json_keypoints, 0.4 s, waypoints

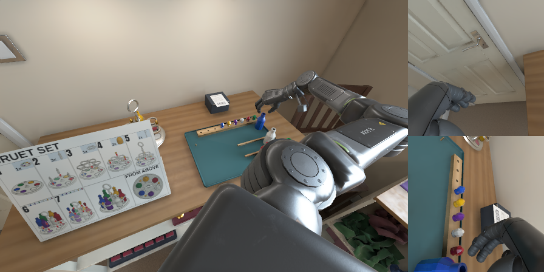R 160 -754 128, 15 -31 -94, 90 43 0, 33, tips 15 23 125, 24 70 125, 6 71 125, -10 41 66, -21 39 60. L 565 210 459, 0 0 -100, -100 0 0, 96, tips 15 12 123, 21 -106 124, 4 -106 125, -13 -107 122, -28 -104 102. Base. Head -54 46. Camera 50 -67 604, 39 -56 -73, -81 -59 2
{"right": {"points": [142.1, -717.2, 240.4, 136.4, -765.5, 127.6, 183.9, -742.9, 127.8], "thumb": [15.0, 22.9, 124.6], "index": [23.6, 70.4, 125.1], "middle": [6.1, 70.6, 125.2], "ring": [-9.8, 40.6, 66.1], "little": [-21.1, 38.8, 59.8]}, "left": {"points": [565.1, 209.8, 579.0, 506.8, 209.9, 459.2, 622.8, 209.8, 458.9], "thumb": [15.1, 12.0, 123.1], "index": [21.1, -105.6, 124.2], "middle": [4.0, -106.2, 125.3], "ring": [-12.5, -106.9, 121.5], "little": [-28.1, -104.4, 102.2]}, "base": [0.0, 0.0, 0.000], "head": [-0.943, 0.807]}

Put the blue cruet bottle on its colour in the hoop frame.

{"right": {"points": [141.5, -716.6, 214.2, 135.0, -764.7, 101.3, 182.8, -741.9, 101.2], "thumb": [15.1, 22.9, 124.6], "index": [23.6, 70.0, 125.0], "middle": [6.2, 70.3, 125.1], "ring": [-9.9, 40.7, 66.0], "little": [-20.8, 38.7, 59.8]}, "left": {"points": [565.1, 209.6, 579.0, 506.8, 209.6, 459.2, 622.8, 209.6, 458.9]}, "base": [0.0, 0.1, 0.000]}
